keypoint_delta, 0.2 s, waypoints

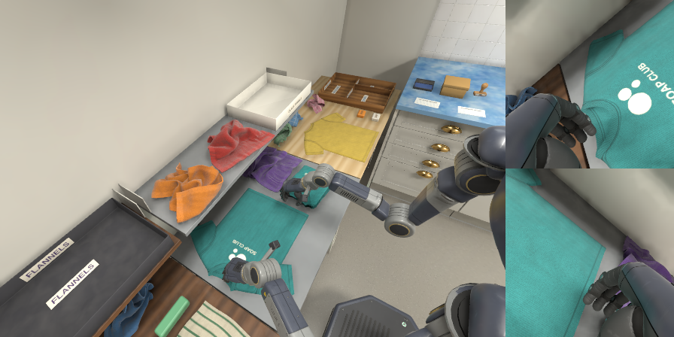R 98 883 661, 0 100 0, -84 0 54, 43, tips 15 18 124, 21 76 126, 4 76 125, -12 77 122, -27 78 109. L -108 882 344, 0 100 0, 84 0 -54, 42, tips 15 -19 124, 21 -76 125, 4 -76 125, -12 -77 122, -28 -79 109. Base. Camera 978, -6 71 70, 100 8 0

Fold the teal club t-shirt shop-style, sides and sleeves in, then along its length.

R496526502496500502504500498t499502500i500498500m500498500r500499500l500499500 L496526502496500502504500498t500500501i500501500m500501500r500502500l500501500 B500500500
